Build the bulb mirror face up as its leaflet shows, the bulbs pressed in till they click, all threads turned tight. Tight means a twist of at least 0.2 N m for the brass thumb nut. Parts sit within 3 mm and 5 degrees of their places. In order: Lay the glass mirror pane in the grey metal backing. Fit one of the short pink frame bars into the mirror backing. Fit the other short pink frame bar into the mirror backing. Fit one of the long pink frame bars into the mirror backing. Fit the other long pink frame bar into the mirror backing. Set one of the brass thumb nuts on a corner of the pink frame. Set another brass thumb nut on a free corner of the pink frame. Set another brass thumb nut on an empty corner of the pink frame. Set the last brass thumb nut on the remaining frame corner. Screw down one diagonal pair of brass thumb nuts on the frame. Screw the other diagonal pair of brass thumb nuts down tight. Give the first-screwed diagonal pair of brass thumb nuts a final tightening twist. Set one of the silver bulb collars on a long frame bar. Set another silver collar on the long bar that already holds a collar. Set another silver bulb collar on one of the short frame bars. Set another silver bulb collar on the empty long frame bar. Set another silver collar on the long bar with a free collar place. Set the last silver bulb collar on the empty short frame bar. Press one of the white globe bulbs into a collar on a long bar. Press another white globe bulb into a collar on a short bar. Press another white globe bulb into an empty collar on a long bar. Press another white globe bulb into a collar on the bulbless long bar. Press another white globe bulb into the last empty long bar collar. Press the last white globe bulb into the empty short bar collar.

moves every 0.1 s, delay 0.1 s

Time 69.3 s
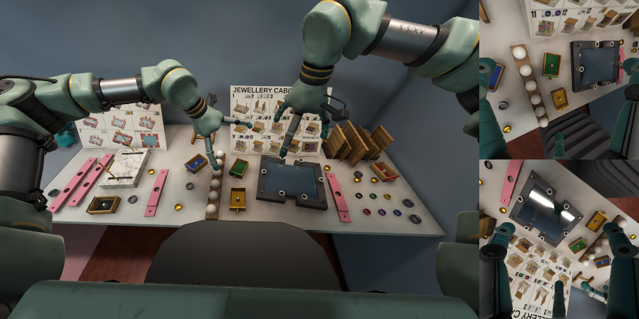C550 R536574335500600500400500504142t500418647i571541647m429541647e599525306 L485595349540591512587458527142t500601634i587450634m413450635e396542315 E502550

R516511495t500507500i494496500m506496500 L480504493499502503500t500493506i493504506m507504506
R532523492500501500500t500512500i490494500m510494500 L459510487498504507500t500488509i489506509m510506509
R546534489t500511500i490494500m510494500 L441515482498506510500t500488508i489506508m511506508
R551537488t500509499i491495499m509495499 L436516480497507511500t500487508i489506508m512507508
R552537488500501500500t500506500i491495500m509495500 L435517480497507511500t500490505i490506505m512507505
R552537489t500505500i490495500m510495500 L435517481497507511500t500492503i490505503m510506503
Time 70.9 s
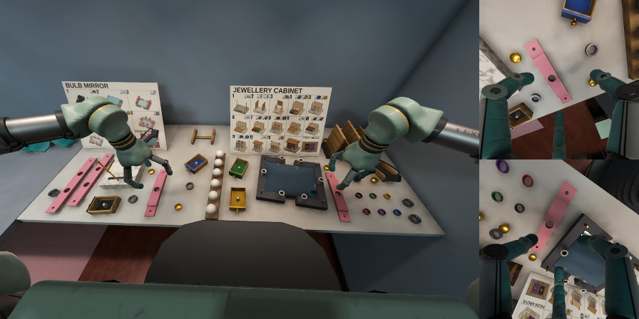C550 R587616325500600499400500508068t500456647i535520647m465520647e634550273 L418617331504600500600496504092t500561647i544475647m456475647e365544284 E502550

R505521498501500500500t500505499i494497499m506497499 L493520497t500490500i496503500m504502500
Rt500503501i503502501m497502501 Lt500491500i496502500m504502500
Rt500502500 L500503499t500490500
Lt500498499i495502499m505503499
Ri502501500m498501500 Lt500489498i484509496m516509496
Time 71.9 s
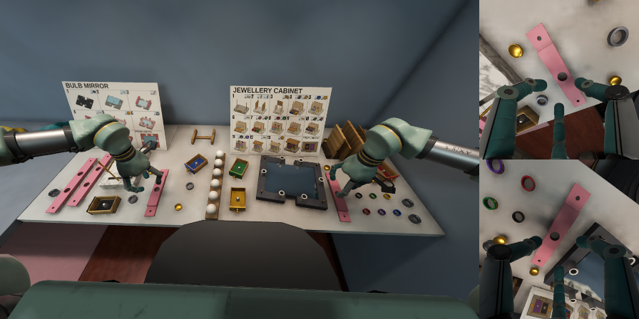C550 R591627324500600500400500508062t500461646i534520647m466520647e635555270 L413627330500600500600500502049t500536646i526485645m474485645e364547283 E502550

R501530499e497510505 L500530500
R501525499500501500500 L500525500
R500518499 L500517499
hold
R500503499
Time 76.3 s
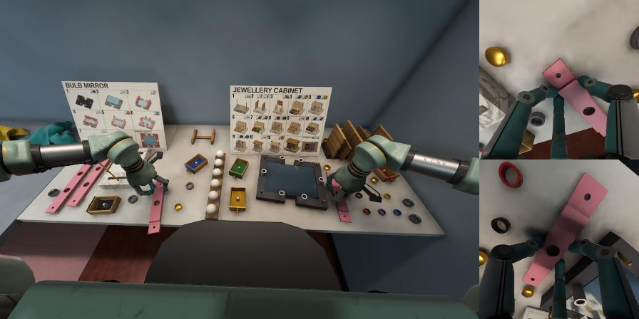C550 R591640324500600500400500509037t500465647i520512645m482512645e633560272 L413640330500600500600500502025t500543647i506493646m492495645e365553285 E502550

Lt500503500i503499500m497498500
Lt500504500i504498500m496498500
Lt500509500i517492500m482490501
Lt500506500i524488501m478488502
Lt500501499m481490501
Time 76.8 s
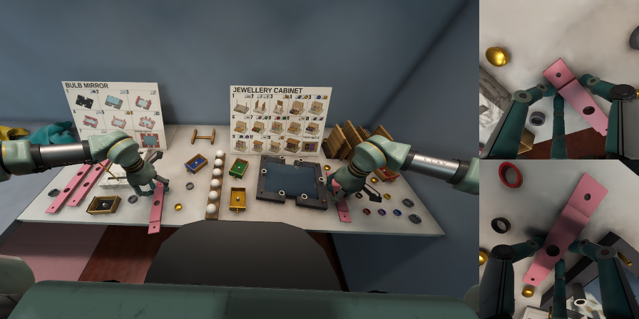C550 R591640324500600500400500509037t500465647i520512645m482512645e633560272 L413640330500600500600500502038t500549647i513490646m486491645e365553285 E502550

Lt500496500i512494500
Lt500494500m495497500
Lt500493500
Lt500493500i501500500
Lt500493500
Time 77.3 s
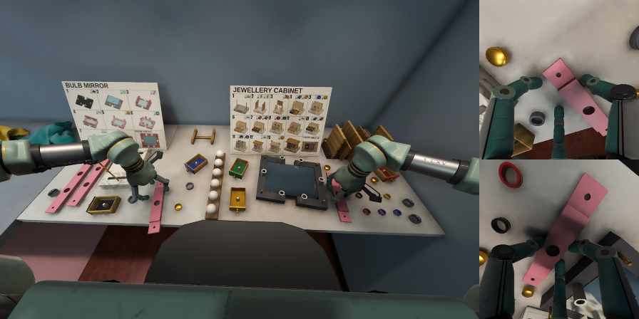C550 R591640324500600500400500509037t500465647i520512645m482512645e633560272 L413640330500600500600500502066t500546647i533480647m467481646e365553285 E502550

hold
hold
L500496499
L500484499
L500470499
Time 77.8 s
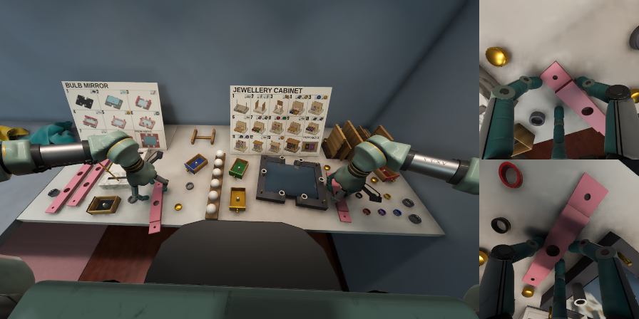C550 R591640324500600500400500509037t500465647i520512645m482512645e633560272 L413640330500600500600500502062t500539647i533480647m467481646e365553285 E502550

L500459499
L500456499
L500467499
L500481499
hold
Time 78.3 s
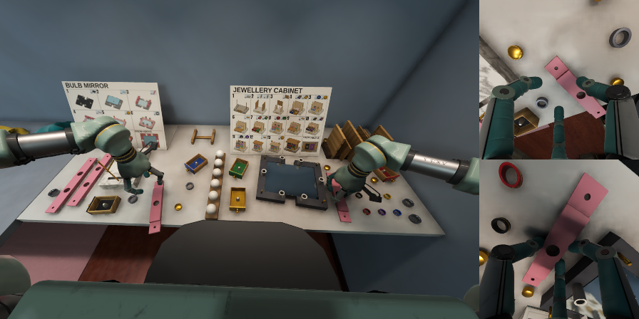C550 R591640324500600500400500509037t500465647i520512645m482512645e633560272 L413626330500600501600500502062t500539647i533480647m467481646e364547282 E502550

hold
hold
R500488499 L500486499
R500476499 L501473496500499500500
R500459499 L505467483500494500500
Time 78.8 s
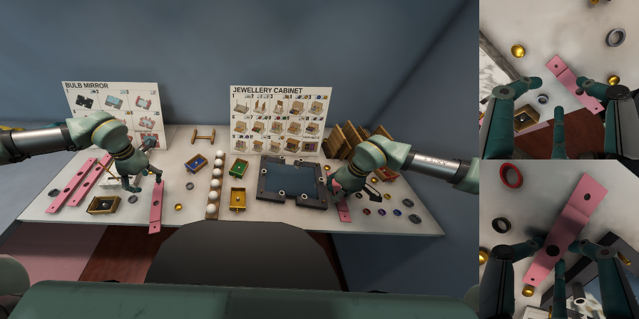C550 R591639324500600500400500509037t500465647i520512645m482512645e633560272 L413623330500600500600500502062t500539647i533480647m467481646e364546282 E502550

R500448499 L509472467500489500500e494489486
R499441499 L512493456500484500500
R499441499 L512513455499483500500
R499456499 L509527467499487500500
L505528482
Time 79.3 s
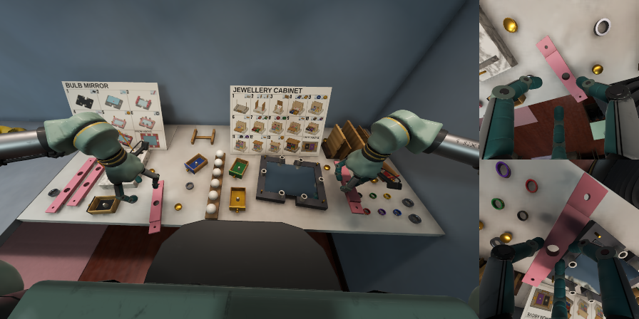C550 R591619324500600500400500509037t500465647i520512645m482512645e635552270 L416619317500600500598500519062t500539647i533480647m467481646e361544277 E502550

L502520493
L501510498500499500500
hold
hold
hold
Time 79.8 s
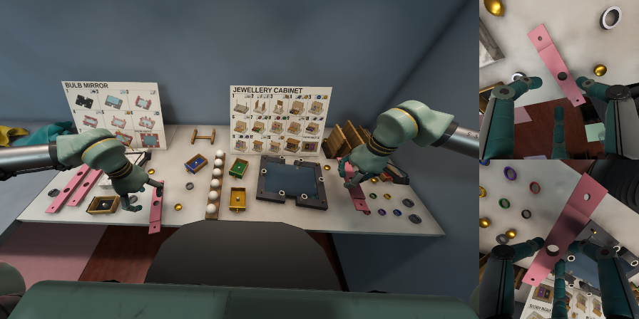C550 R591615324500600500400500509037t500465647i520512645m482512645e635550269 L417625314500600500597500523062t500539647i533480647m467480646e361548277 E502550

hold
L499513500
L499526500
L499534499
L500533499
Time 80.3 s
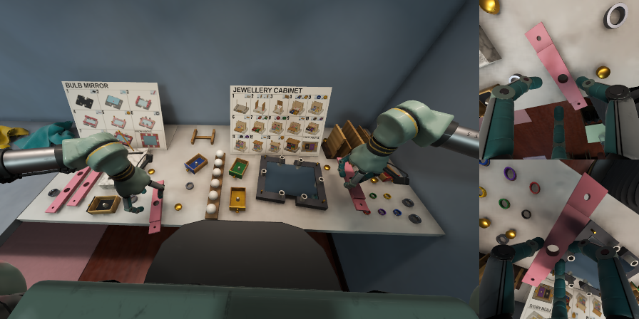C550 R591615324500600500400500509037t500465647i520512645m482512645e635550270 L417630315500600500597500523062t500539647i533480647m467480646e361549277 E502550

L500527499
L500521499
L500513499
hold
hold
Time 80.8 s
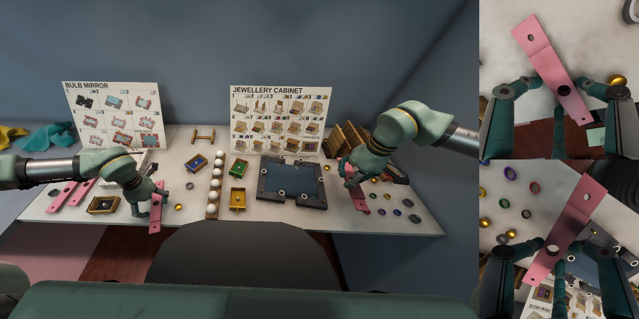C550 R591615324500600500400500509037t500465647i520512645m482512645e635550270 L417640315500600500597500523062t500539647i533480647m467480646e362554280 E502550

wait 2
Lt500495500i496503500m504503500
hold
Lt500495500i496503500m504503500
Lt500495500i496503500m504502500
Lt500495500i496503500m504502500
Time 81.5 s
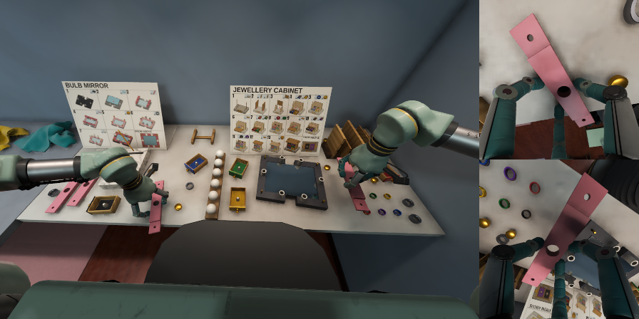C550 R591615324500600500400500509037t500465647i520512645m482512645e635550270 L417640315500600500597500523053t500534647i530483647m470483646e362554280 E502550

Lt500500499i499501500m504502500
Lm504503500
Lm504503500
Lt500499500i498501500m501501500
Lt500494499i494504498m504503498
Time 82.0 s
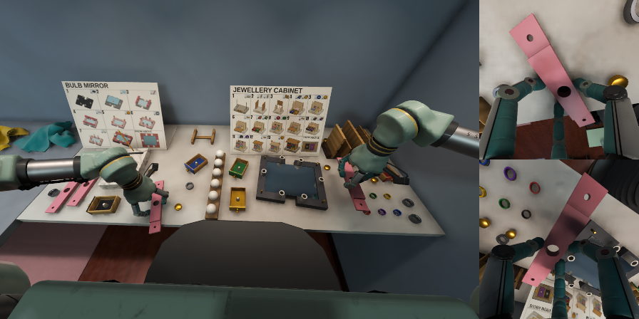C550 R591615324500600500400500509037t500465647i520512645m482512645e635550270 L417640315500600500597500523048t500535646i528484647m475485647e362554280 E502550

Lt500491498i490506497m508505497
Lt500490497i489507496m509506496
Lt500490497i493506497m507507497
Lt500488497i496506498m505507498
L500499499t500489497i499507499m502507498
Lm502508498
